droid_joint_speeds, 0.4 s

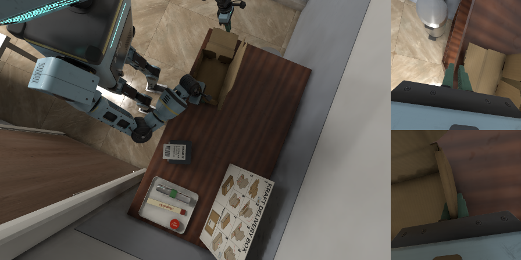R joints 52 17 -60 98 22 -92 63, 477 -70 22, 36 -2 -93, -6 -100 0, 9. L joints 35 44 -22 98 51 -77 19, 502 348 43, 33 -18 -93, -6 -98 18, 12. Torso joints 486. Base. Camera 504 -337 1127, -2 9 -100, 96 28 0

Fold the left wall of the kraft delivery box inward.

[0.00, 0.00, 0.00, 0.00, 0.00, 0.00, 0.00, 0.95, -0.15, -0.12, 0.48, -0.53, 1.19, 0.13, -0.61, 0.89, 0.000, 0.000, 0.000, 0.000]
